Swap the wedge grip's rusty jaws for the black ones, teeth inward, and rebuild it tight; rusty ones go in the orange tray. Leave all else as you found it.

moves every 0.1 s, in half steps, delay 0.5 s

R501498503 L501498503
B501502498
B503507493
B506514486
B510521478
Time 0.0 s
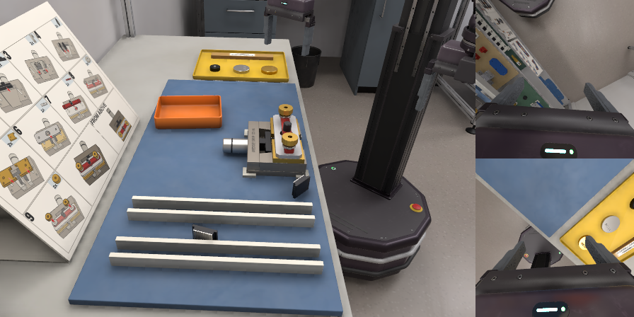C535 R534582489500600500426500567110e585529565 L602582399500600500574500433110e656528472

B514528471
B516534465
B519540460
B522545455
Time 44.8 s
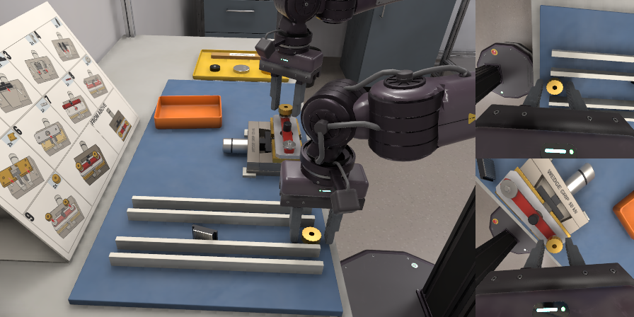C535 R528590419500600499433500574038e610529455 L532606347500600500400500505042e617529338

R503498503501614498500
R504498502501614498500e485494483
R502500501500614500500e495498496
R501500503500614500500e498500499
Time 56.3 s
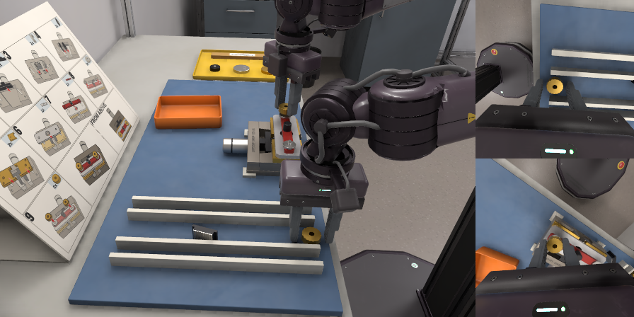C535 R528590419500600500574500433027e607528451 L532606347500600500400500505042e617529338

R504498502502384501500
R504498502499384502500
R504498502500384500500
R504498502500384500500
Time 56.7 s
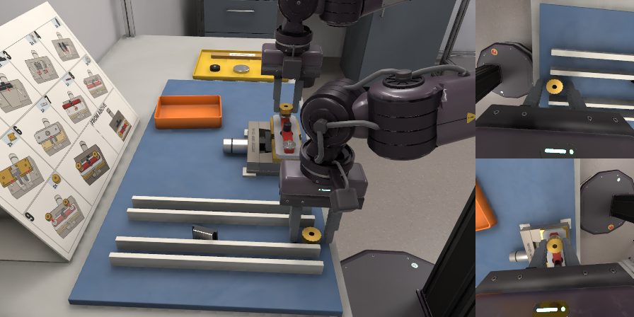C535 R528590419500600500599500515027e610529455 L532606347500600500400500505042e617529338

R504498502499386502500
R504498502501386503500
R504498502502386501500
R504498502500386500500
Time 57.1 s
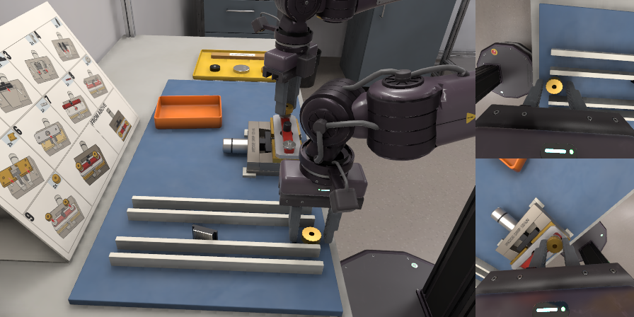C535 R528590419500600500549500587027e610529457 L532606347500600500400500505042e617529338

R504498502500384500500
R504498502502384501500e469494502
R504498502502386501500
R504498502502386501500
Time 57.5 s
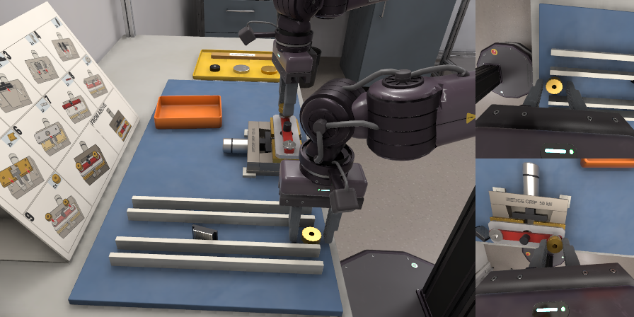C535 R528590419500600500463500593027e609529457 L532606347500600500400500505042e617529338

R504498502501386503500
R504498502501386503500
R503498503500384500500e474494506
R503498503500384500500e490498504
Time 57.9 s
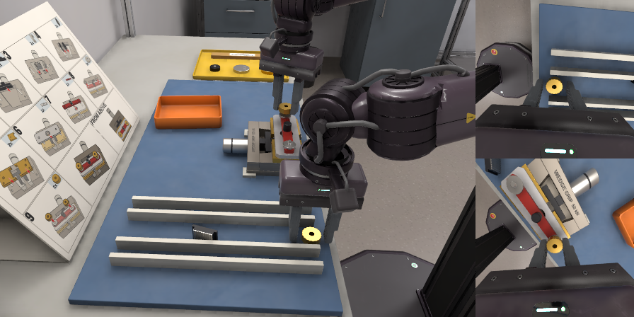C535 R528590419500600500404500529027e604528457 L532606347500600500400500505042e617528338

R503498503499386502500e497500503
R504498502499386502500e495500502
R504498502499384502500e497500501
R504498502499386502500e499500502
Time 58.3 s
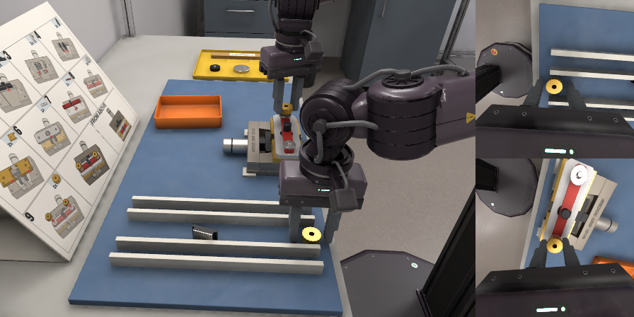C535 R528590419500600500417500444027e598527459 L531606347500600500400500505042e617528338

R504498502499386502500e497498503
R504498502499384502500e497498503
R504498502500390500500e487496505
R504498502500414500500e487496505
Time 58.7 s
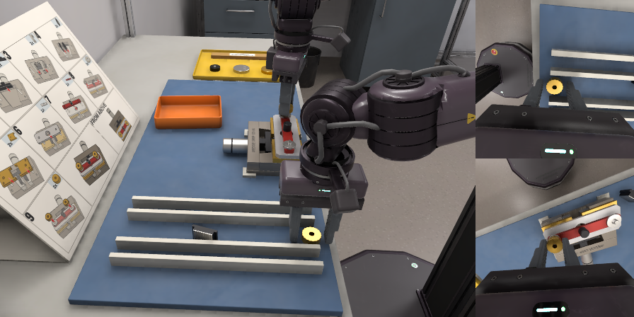C535 R528590419500600500481500402027e597527459 L532606347500600500400500505042e617529338

R504498502500444500511
R504498502500472500500
hold
hold
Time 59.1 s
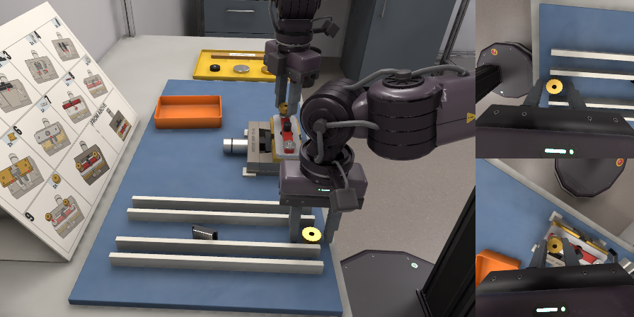C535 R528590419500600500572500431027e596526459 L532606347500600500400500505042e617528338

R501498503500504500500
R499498502500522500500
R500498500499544502500
R503498499499574502500
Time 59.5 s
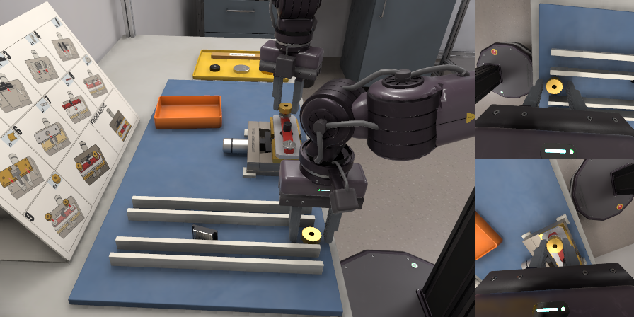C535 R528590419500600500593500462038e595526460 L532606347500600500400500505042e617528338

R504498502500602500500
R502498501500614500500
R502498501500616500500
R501500503499614502500
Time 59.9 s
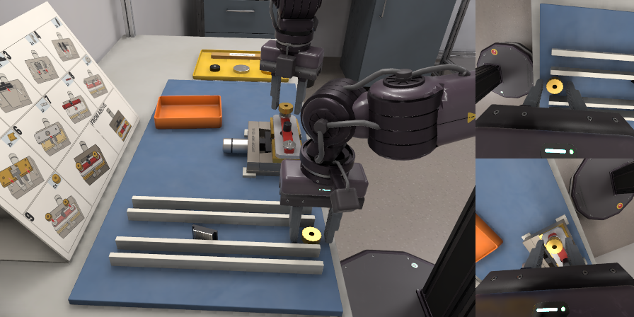C535 R528590419500600500587500451038e597526460 L532606347500600500400500505042e617528338

R501500503499614502500
R502498501500614500500
R502498501500614500500
R502498501500614500500
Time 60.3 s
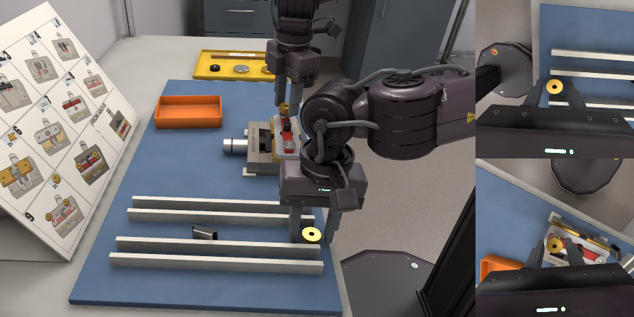C535 R528590419500600500527500404038e604528457 L532606347500600500400500505042e617528338

R504500502500614500500
R502498501500614500500
R501498503500614500500
R501500503500614500500
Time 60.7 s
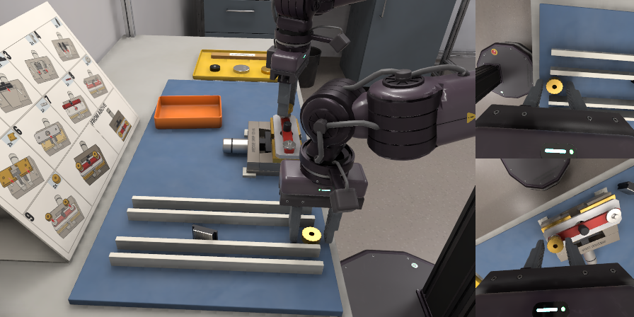C535 R528589419500600500442500418038e608529457 L532606347500600500400500505042e617528338

R502500501502614501500
R502500501500614500500
R501498503500614500500
R504498502500614500500e485498485
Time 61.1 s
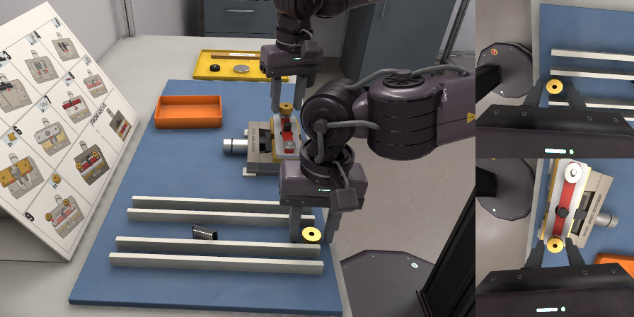C535 R528589419500600499400500494038e611529457 L532606347500600500400500505042e617528338

R502498501500616500500
R502498501500616500500
R502498501500614500500
R502500501500614500500
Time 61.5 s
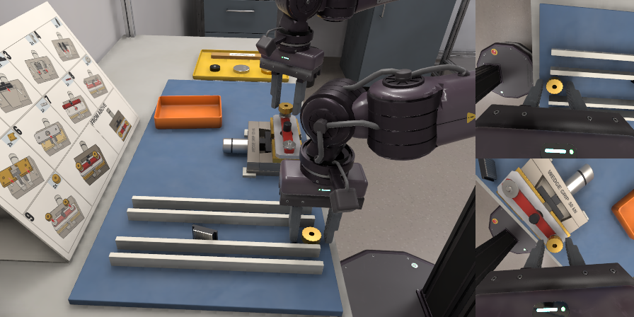C535 R528590419500600500433500574038e610529456 L532606347500600500400500505042e617528338

R501500503500614500500
R502498501500614500500e487494479
R502498501500614500500e492496492
R501498503500614500500e495498496
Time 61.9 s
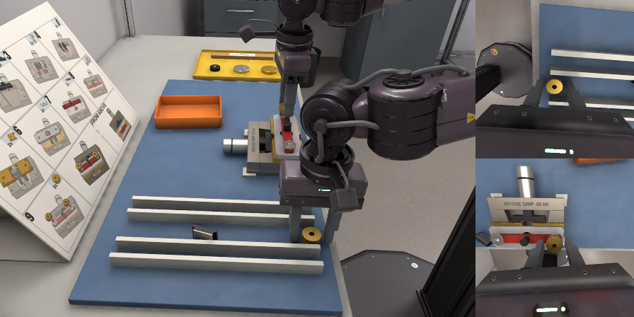C535 R528589419500600500516500599038e607528452 L532606347500600500400500505042e617529338

R501498503500614500500e498500499
R501498503500614500500e498500499
R502498501499616502500e499500497
R502498501497616501500e501502498
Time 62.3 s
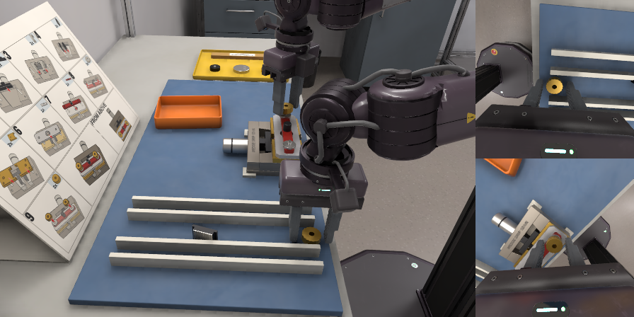C535 R528590419500600500587500550038e605527448 L532606347500600500400500505042e617528338

R504498502498610499500e499500497
R503498503500586500500e498498499
R502498501500556500462e498500499
R502500501500528500500
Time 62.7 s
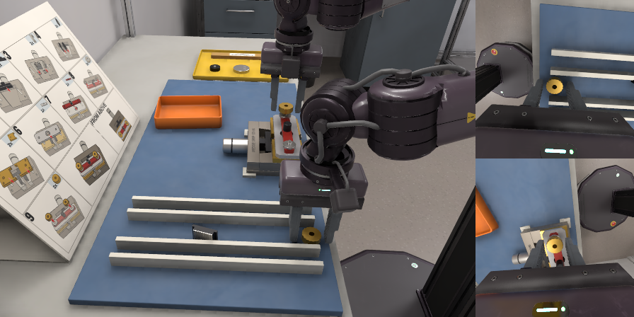C535 R528590419500600500593500464038e604527448 L532606347500600500400500505042e617528338

hold
hold
hold
hold
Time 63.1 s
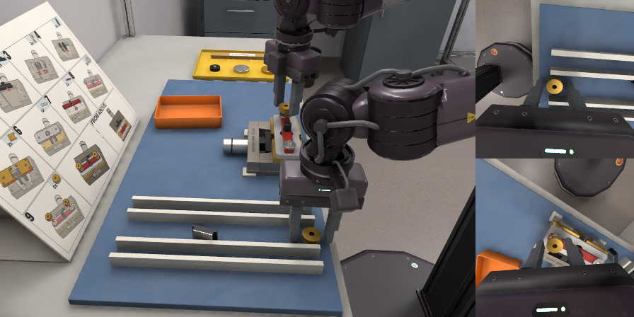C535 R528589419500600500545500411038e605527448 L532606347500600500400500505042e617528338

hold
hold
R503498503500466500500
R503498503500430500500
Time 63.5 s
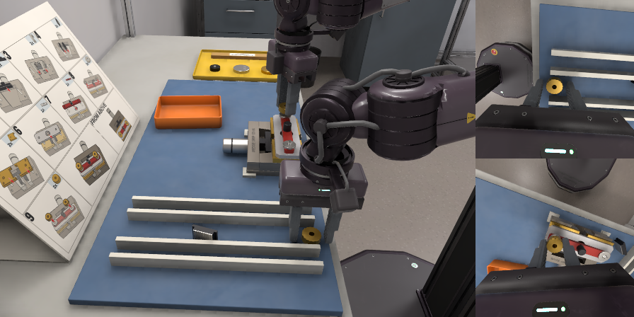C535 R528590419500600500538500408027e604527448 L532606347500600500400500505042e617529338

R501498503500406500500
R501498503500390500500
R501498503500386500500
R503498503500384500500
R503498503499384502500
R503498503500384500500
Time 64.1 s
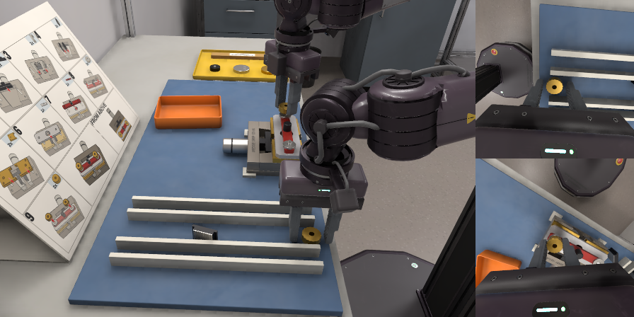C535 R528590419500600500568500427027e606528451 L532606347500600500400500505042e617529338

R504498502502382501500
R504498502499384502500
R504498502500384500500
R504498502502384501500
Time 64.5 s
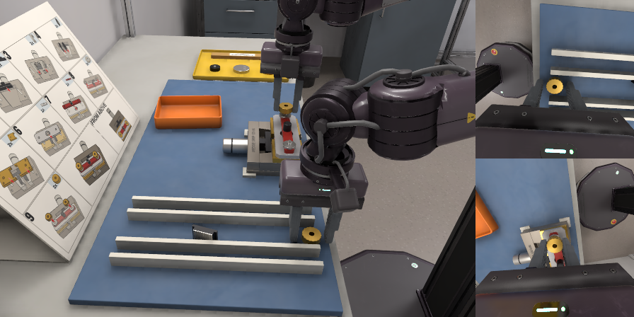C535 R528590419500600500600500506027e609529455 L532606347500600500400500505042e617529338

R504498502500384500500
R504498502500384500500
R504496502499386502500
R504496502500386500500
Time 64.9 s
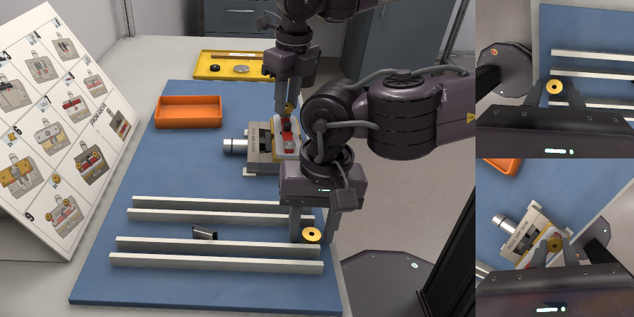C535 R528589419500600500558500581027e611529457 L532606347500600500400500505042e617529338

R504496502502386501500
R504496502499386502500
R504496502500384500500e468494499
R504496502502384501500
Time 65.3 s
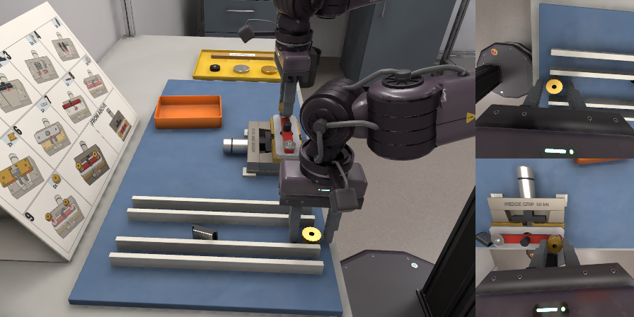C535 R528589419500600500472500596027e610529457 L532606347500600500400500505042e617529338

R504496502501386503500
R504496502499386502500
R504496502501384503500e468494504
R504494502501384503500e484498502
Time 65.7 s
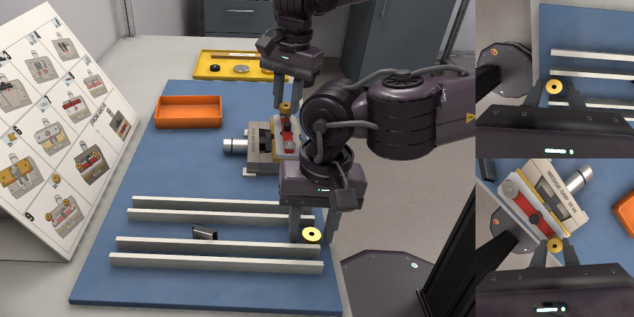C535 R528589419500600500408500539027e606528457 L531606347500600500400500505042e617528338

R504494502499386502500e496498498
R504494502500386500500e496498498
R504494502500386500500e499498497
R504494502499388502500e500500496
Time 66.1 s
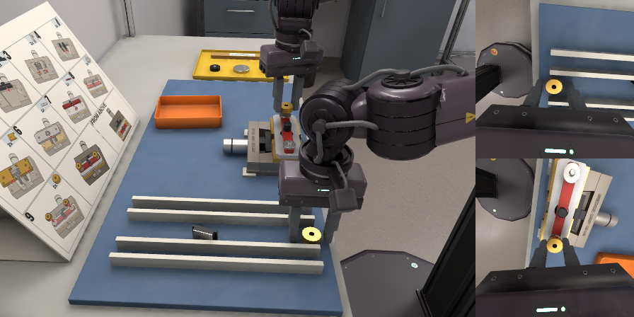C535 R528589419500600500407500462027e600527458 L531606347500600500400500505042e617528338

R503496503499400502500e496500498
R499498502500420500500e496500498
R500498500500454500500
R502498501
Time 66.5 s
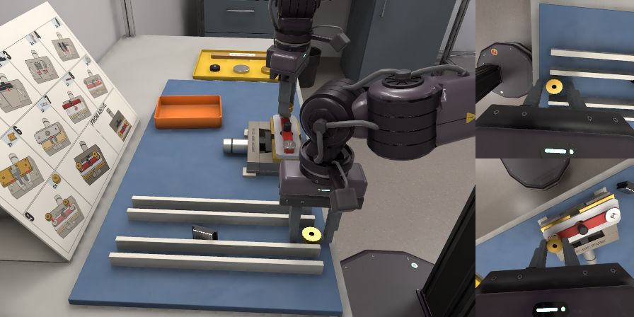C535 R528589419500600500483500402027e599527458 L532606347500600500400500505042e617528338

hold
R502498501500500500500
hold
R502496501
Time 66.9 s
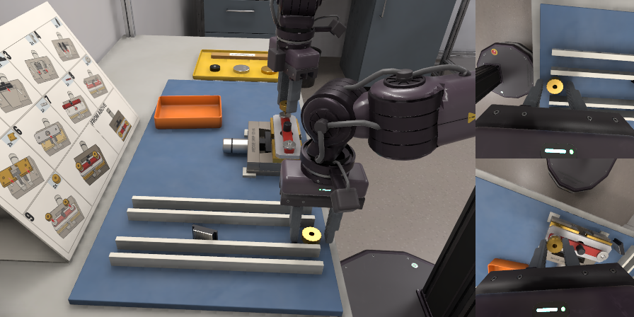C535 R528589419500600500549500413027e599527457 L532606347500600500400500505042e617528338

R502484501e511502483
R500474504500504500500e521504472 L502496501
R492480514500526500500 L502482501
R485492526500552500500 L503466503500500500520
R477506534500572500500 L502458512
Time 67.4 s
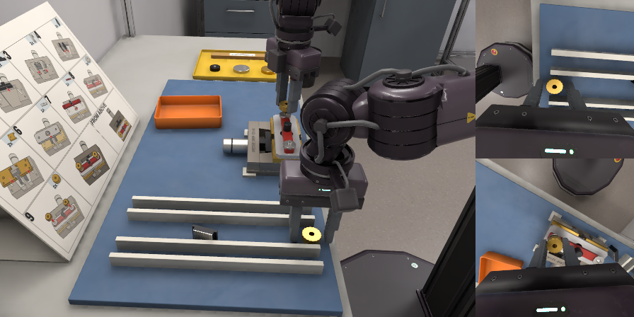C535 R528588419500600500551500414027e599527457 L532606347500600500400500505042e617528338

R474516537500584500500 L501458524
R473520538501590503500 L496462550
R474522537501592503500 L493466578
R475524537499594502500 L492468596
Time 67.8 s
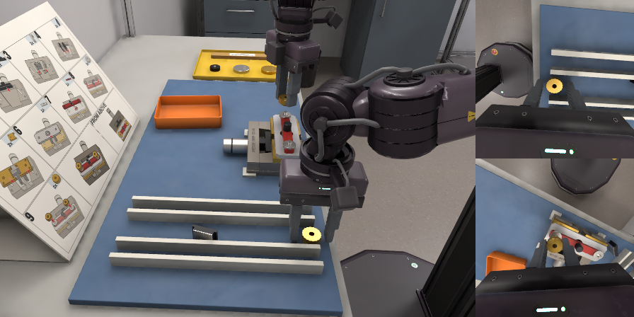C535 R527585421500600500538500408027e602527453 L532603347500600500400500505042e618529340

R475524539500596500500 L493472608500498500500
R474524537500594500500 L490472611
R475524533499590502500 L490474611
R478526532500588500500 L491476609
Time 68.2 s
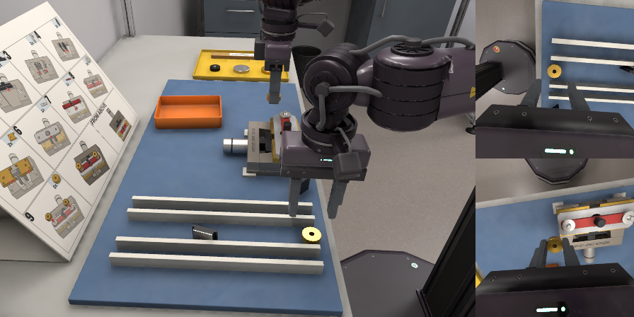C535 R521589429500600500474500404027e601527459 L531595356500600500400500505061e618529345

R479530528500586500500 L492476605
R485534520502566501500 L494486591
R493536512502540501500 L497498568
R498528506501518503500 L499510543
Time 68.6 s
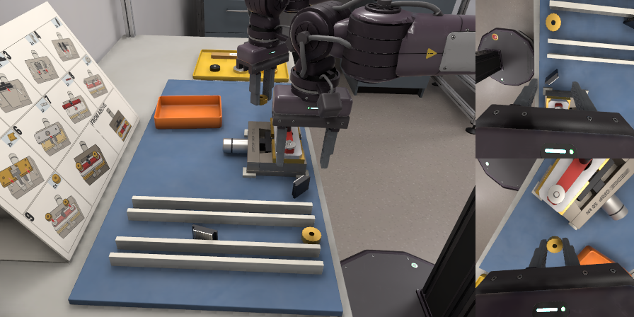C535 R515595438500600500416500446027e600527460 L529589379500600500400500504062e611529348

R502516501 L500516520
R503508499500500500500 L502512505
hold
L501500498500498500500
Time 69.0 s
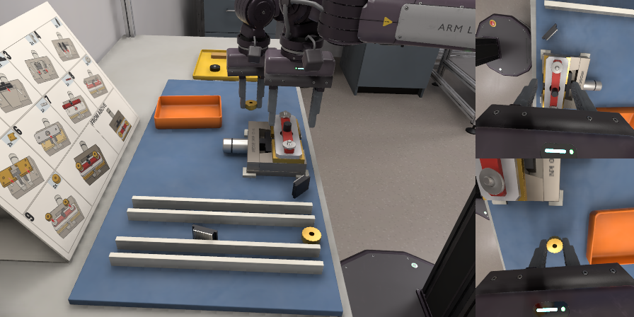C535 R510603443500600500400500501027e597526460 L528585401500600499400500504062e603528354

hold
R503500499
hold
hold
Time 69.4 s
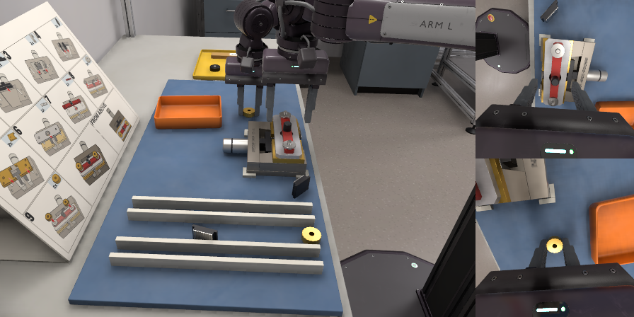C535 R510606444500600500400500506027e596526460 L528588406500600500400500504062e601528354

L503498497
hold
L502498496
hold
hold
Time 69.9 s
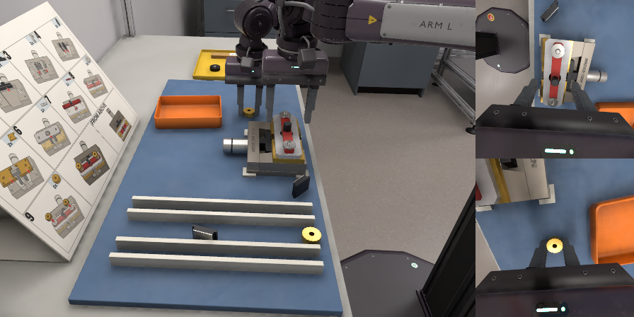C535 R510606444500600500400500505027e596526460 L528588406500600500400500503062e601528354

hold
L503514499
L501528498
L501530498
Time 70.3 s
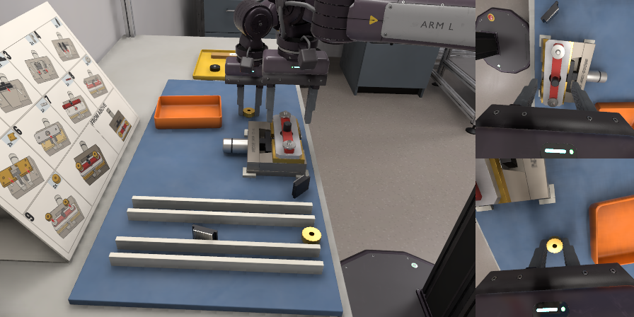C535 R510606444500600500400500505027e596526460 L528588405500600500400500503062e601528354

L503528499
L503522499
L503514499
L501506498
hold
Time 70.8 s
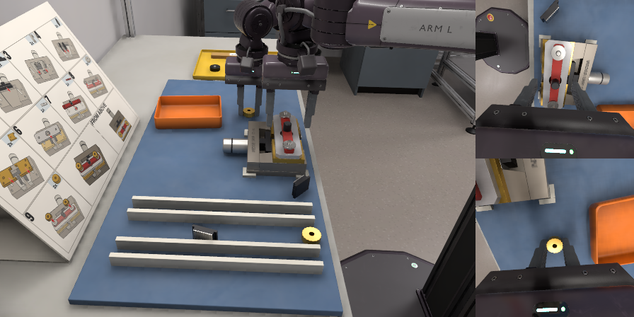C535 R510606444500600500400500505027e596526460 L527592405500600499400500503062e600528353

hold
R503500499500500500515 L502498501502502501460
L502498501502502501460
L503500499500500500460
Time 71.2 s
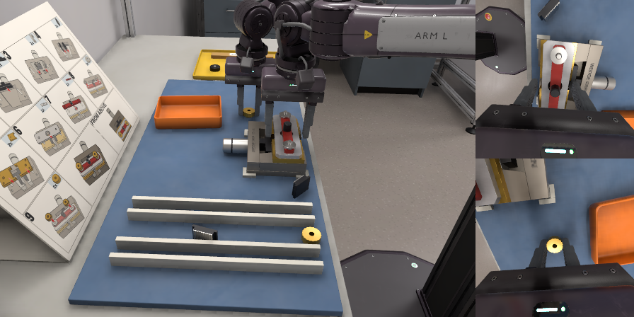C535 R510606444500600500400500505027e596526460 L528597405500600499400500503062e599528352

hold
L503498499500500500460
L503498499500500500490
L503498499500500500490
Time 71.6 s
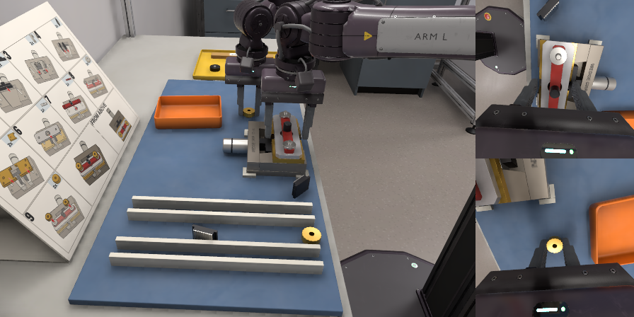C535 R510606444500600500400500505027e596526460 L528597405500600500400500504062e599528352

L503498499500500500490
hold
hold
hold
hold
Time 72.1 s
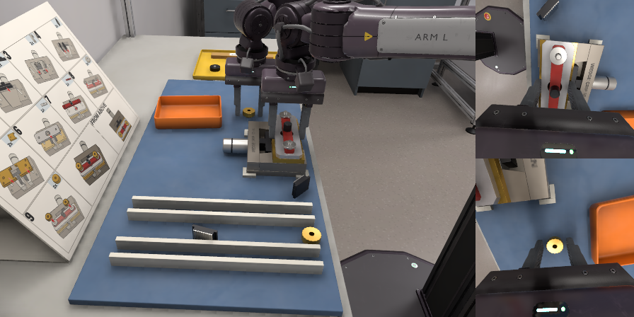C535 R510606444500600500400500505042e596526460 L528597405500600500400500504047e599528352

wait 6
R503498499
R503498497
hold
hold
hold
L500482500
L500466500
L502450501
L503442497
L501450487
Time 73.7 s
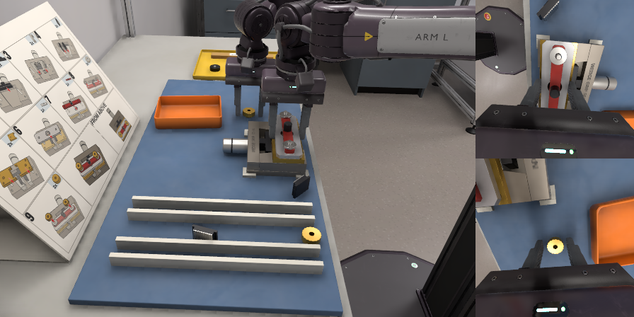C535 R510606444500600500400500505042e596526460 L528597405500600500400500504047e599528352

R503496499 L498464473
R501480498 L494482454
R503462497500500500528 L490496437
R509452489 L488506421
